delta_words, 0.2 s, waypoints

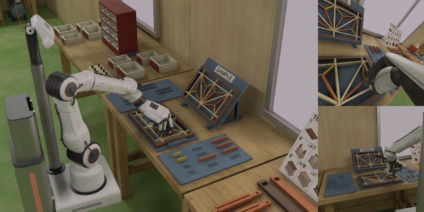R -9 1194 1751, 11 99 6, 94 -8 -32, 0, tips 22 57 175, 34 78 178, 10 78 178, -14 61 79, -31 59 72. Base. Camera 1233, -1 51 86, 100 2 0

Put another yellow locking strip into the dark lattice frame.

R down 4 away 1 tipnear 4 tipleft 1t502525490i497487494m498485492r499500500l501500501 B500500500
